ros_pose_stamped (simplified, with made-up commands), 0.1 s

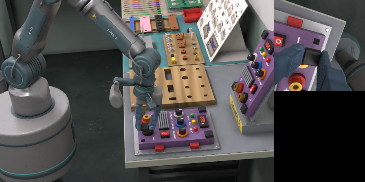R 357 -357 886, -14 4 -99, -95 29 14, 27. Base. Camera 1 -1546 1827, 24 81 -54, 94 -33 -7
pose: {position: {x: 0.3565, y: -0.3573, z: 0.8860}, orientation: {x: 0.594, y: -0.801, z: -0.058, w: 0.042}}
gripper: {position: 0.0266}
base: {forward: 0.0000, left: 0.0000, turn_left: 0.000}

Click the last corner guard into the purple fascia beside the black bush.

pose: {position: {x: 0.3429, y: -0.3717, z: 0.8686}, orientation: {x: 0.594, y: -0.801, z: -0.060, w: 0.049}}
gripper: {position: 0.0162}
